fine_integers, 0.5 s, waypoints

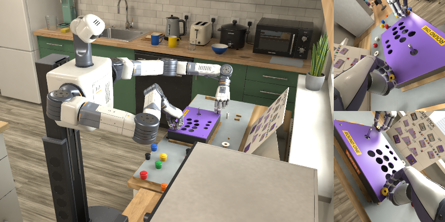R 416 187 91, 0 0 -100, 92 39 0, 3, tips 8 38 123, 24 56 125, 6 55 125, -10 41 64, -21 40 58. L 593 446 93, 1 0 -100, -6 100 0, 9, tips 25 -36 123, 24 -64 125, 5 -55 123, -10 -43 56, -22 -42 51. Camera 796 -1181 897, -26 85 -45, 95 31 2
41619,18746,9130,17301,26179,29,255,756,3764,12347,2397,5577,12534,601,5462,12541,-950,4056,6391,-2089,3976,5777,59325,44583,9266,-868,31289,-18,860,2501,-3609,12285,2351,-6444,12550,475,-5493,12272,-965,-4286,5589,-2179,-4201,5082

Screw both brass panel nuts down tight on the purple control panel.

41098,18922,9097,17225,26254,-4,0,1466,3891,12387,2333,5377,12474,597,5428,12481,-955,4052,6373,-2089,3954,5720,58816,44440,9439,-6408,30769,58,2996,1602,-2375,12408,2366,-6921,12548,536,-7078,12441,-965,-4186,5988,-2179,-4101,5382
